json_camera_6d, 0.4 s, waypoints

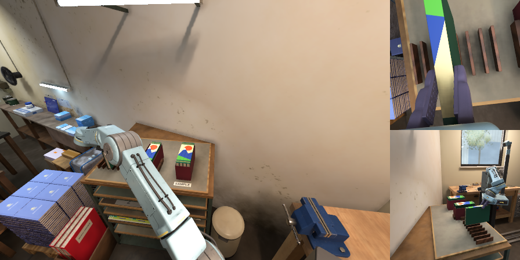R -483 91 870, 8 32 94, 99 7 -11, 19. Camera 736, 0 -85 -52
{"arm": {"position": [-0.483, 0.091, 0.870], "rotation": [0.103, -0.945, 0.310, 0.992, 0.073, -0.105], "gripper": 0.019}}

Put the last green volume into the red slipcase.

{"arm": {"position": [-0.365, 0.117, 0.842], "rotation": [0.110, -0.945, 0.309, 0.991, 0.079, -0.111], "gripper": 0.000}}
